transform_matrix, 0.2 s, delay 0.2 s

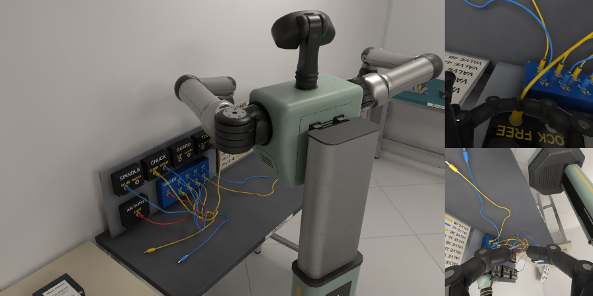R 352 -489 334, 4 57 -82, -100 8 0, 17, tips 0 -18 129, 23 103 129, 0 16 130, -23 103 129. L 622 -21 219, 24 7 -97, -43 90 -4, 1, tips 0 12 129, 23 -85 142, 0 -7 131, -23 -85 142. Base. Camera -784 778 1077, 76 -45 -47, -52 -86 -2
right matrix: -0.065 -0.997 0.045 0.352 -0.817 0.079 0.571 -0.489 -0.572 0.001 -0.820 0.334; gripper: 0.017; thumb: 0.000 -0.018 0.129; index: 0.023 0.103 0.129; middle: 0.000 0.016 0.130; ring: -0.023 0.103 0.129
left matrix: -0.874 -0.426 0.235 0.622 -0.423 0.904 0.065 -0.021 -0.240 -0.042 -0.970 0.219; gripper: 0.001; thumb: 0.000 0.012 0.129; index: 0.023 -0.085 0.142; middle: 0.000 -0.007 0.131; ring: -0.023 -0.085 0.142
base: 0.000 0.000 0.000

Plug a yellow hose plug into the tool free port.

right thumb: 0.000 -0.019 0.130
left matrix: -0.874 -0.425 0.236 0.622 -0.423 0.904 0.065 -0.022 -0.241 -0.042 -0.970 0.219; gripper: 0.018; thumb: 0.000 0.018 0.129; index: 0.023 -0.103 0.129; middle: 0.000 -0.017 0.130; ring: -0.023 -0.103 0.129
